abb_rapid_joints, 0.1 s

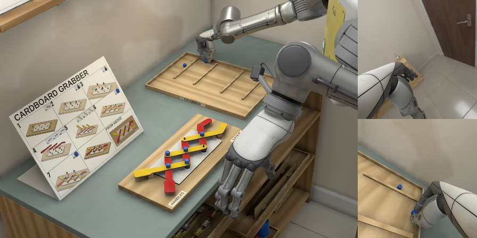R joints 2 56 -16 63 38 -32 40, 477 -765 22, 0 1 -100, 80 -61 0, 3, tips 16 36 134, 17 62 136, 7 47 76, -11 43 67. L joints 120 137 -102 137 -108 91 -111, 325 506 480, 0 0 -100, -64 -76 0, 104, tips 9 10 133, 25 -112 135, 6 -113 135, -11 -113 131. Torso joints 913. Base. Camera 345 1254 1159, 10 -81 -58, -99 -10 -4
T_ROB_R: MoveAbsJ [1.6,55.7,-16.2,62.7,37.8,-31.6,40.2], vmax, fine, tool0;
T_ROB_R: g_MoveTo 2.5;
T_ROB_R: Set_thumb [16.1,36.0,134.3];
T_ROB_R: Set_index [17.1,62.4,135.6];
T_ROB_R: Set_middle [6.5,47.1,75.9];
T_ROB_R: Set_ring [-10.8,43.4,67.3];
T_ROB_L: MoveAbsJ [119.5,136.8,-101.7,136.8,-107.7,91.4,-111.2], vmax, fine, tool0;
T_ROB_L: g_MoveTo 103.7;
T_ROB_L: Set_thumb [8.8,9.9,133.1];
T_ROB_L: Set_index [24.9,-112.5,134.8];
T_ROB_L: Set_middle [6.5,-112.6,135.3];
T_ROB_L: Set_ring [-11.4,-113.1,131.3];
Set_torso [913.2];
Set_base [0.0,0.0,0.0];

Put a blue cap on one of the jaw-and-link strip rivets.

T_ROB_R: MoveAbsJ [1.7,55.7,-16.2,62.7,37.8,-31.6,40.2], vmax, fine, tool0;
T_ROB_R: g_MoveTo 0.0;
T_ROB_R: Set_thumb [16.1,44.0,131.3];
T_ROB_R: Set_index [18.0,55.3,133.0];
T_ROB_R: Set_middle [6.5,47.1,72.9];
T_ROB_R: Set_ring [-10.8,43.4,64.3];
